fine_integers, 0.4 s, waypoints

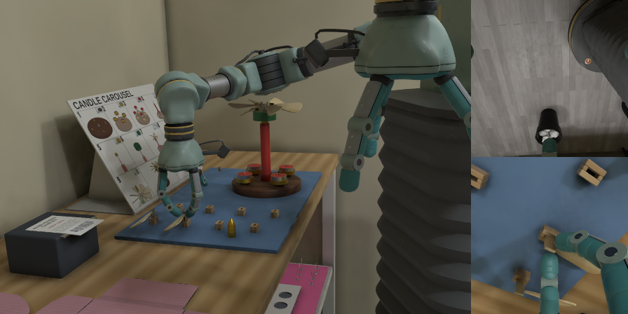R 561 -237 47, 0 0 -100, 44 90 0, 83, tips 0 -119 120, 13 7 147, -13 7 147. L 348 290 255, 0 0 -100, 0 -100 0, 142, tips 0 82 147, 71 -41 147, -71 -41 147. Base. Camera 590 781 389, -13 -96 -23, -99 15 -4
56051,-23692,4727,-7081,-30588,-14,8337,0,-11917,11997,1302,732,14674,-1301,735,14686,34770,29019,25457,31398,7,-35,14210,0,8201,14657,7109,-4107,14652,-7108,-4106,14653,0,0,0

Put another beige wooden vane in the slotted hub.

56034,-23861,4769,-7079,-30585,-11,8096,0,-11990,11958,1001,532,14674,-1001,535,14686,34779,28969,25462,31403,2,-20,14210,0,8202,14656,7109,-4107,14652,-7108,-4106,14653,25,50,11
